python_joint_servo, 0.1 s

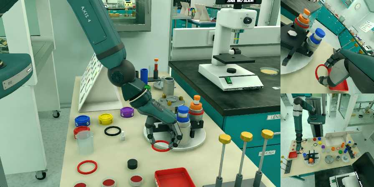R joints 13 45 109 -11 0, 617 -117 72, 0 0 -100, 97 -23 0, 39, tips 16 21 124, 21 73 125, 4 76 125. Torso joints 643. Base. Camera 554 -738 485, 0 92 -39, 100 0 0
arm.servo_j([0.233, 0.780, 1.905, -0.192, -0.006])
arm.gripper.move(0.039)
arm.move_thumb(0.016, 0.021, 0.124)
arm.move_index(0.021, 0.073, 0.125)
arm.move_middle(0.004, 0.076, 0.125)
torso.move(0.643)
base.move(0.000, 0.000, 0.000)

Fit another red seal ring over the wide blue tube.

arm.servo_j([0.195, 0.695, 1.884, -0.085, -0.006])
arm.gripper.move(0.024)
arm.move_thumb(0.016, 0.026, 0.123)
arm.move_index(0.021, 0.071, 0.124)
arm.move_middle(0.004, 0.072, 0.125)
